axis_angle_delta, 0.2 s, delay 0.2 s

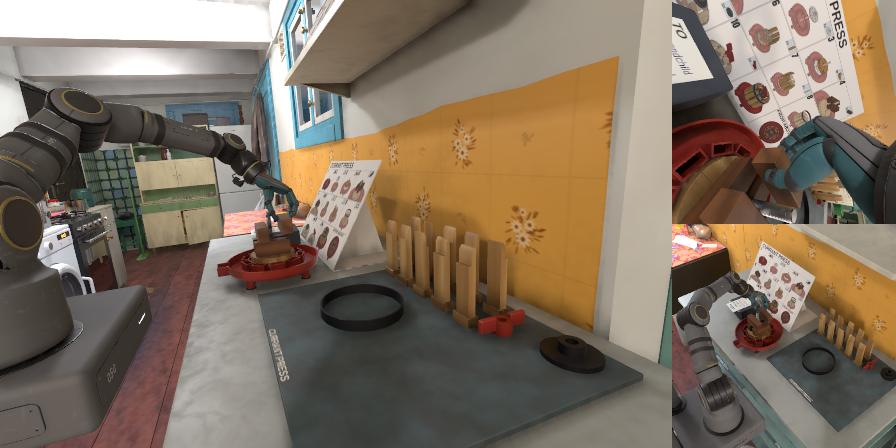R 471 341 141, 0 -35 -94, 100 0 0, 21, tips 12 21 104, 17 54 105, 3 55 105. Base. Camera 353 -484 282, 29 93 -20, 95 -31 -8

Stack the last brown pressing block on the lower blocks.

position: -0.2 0.1 -0.2; rotation: 0.22 0.12 0.97 0.3; gripper: 0.6; thumb: 0.1 1.8 -0.5; index: 0.0 -1.3 -0.4; middle: 0.0 -0.4 -0.1
base: 0.0 0.0 0.0
